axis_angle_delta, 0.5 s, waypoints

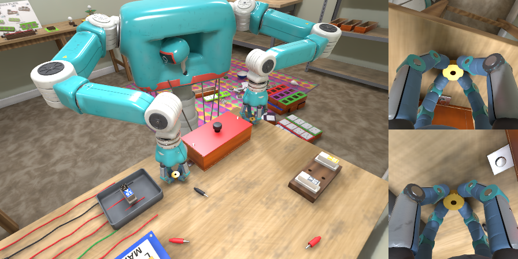R 518 -156 13, 0 0 -100, 79 61 0, 19, tips 0 -16 123, 16 0 123, 0 17 123, -16 0 123. L 365 175 15, -1 0 -100, 12 99 0, 17, tips 0 15 121, 15 0 121, 0 -16 122, -16 0 122. Base. Camera 914 -197 481, -76 20 -62, 30 95 -6

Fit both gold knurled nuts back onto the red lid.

right position: -0.1 0.1 4.7; rotation: -0.13 -0.16 -0.98 0.1; gripper: 0.3; thumb: 0.0 3.0 -2.4; index: -4.1 0.0 -3.8; middle: 0.0 -4.0 -3.7; ring: 4.1 0.0 -3.8
left position: 0.1 -0.2 4.8; rotation: 0.03 -0.04 -1.00 0.3; gripper: 0.2; thumb: 0.0 -2.8 -2.1; index: -3.8 0.0 -3.6; middle: 0.0 4.0 -3.7; ring: 4.0 0.0 -3.7
base: 0.0 0.0 0.0
